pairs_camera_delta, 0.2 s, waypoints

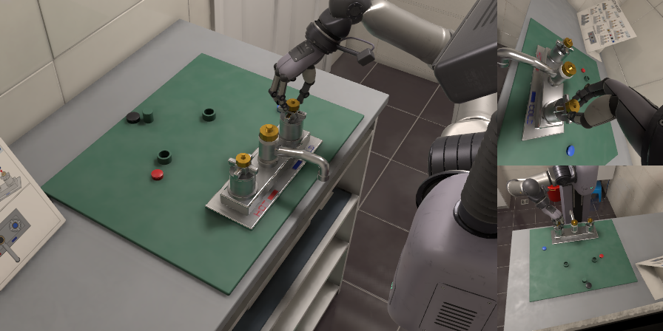R 81 -119 1093, -1 71 71, -95 23 -24, 17, tips 11 25 104, 20 55 105, 5 53 105, -9 36 47. Camera 815, 1 -70 -71

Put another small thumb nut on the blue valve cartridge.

position x=+3 y=+1 z=+0 rotation rx=-0.4 ry=+22.9 rz=+23.1 grip=-15 thumb thumb_x=+4 thumb_y=+15 thumb_z=-4 index index_x=-2 index_y=-11 index_z=-3 middle middle_x=+0 middle_y=-5 middle_z=-2 ring ring_x=+0 ring_y=+0 ring_z=+0
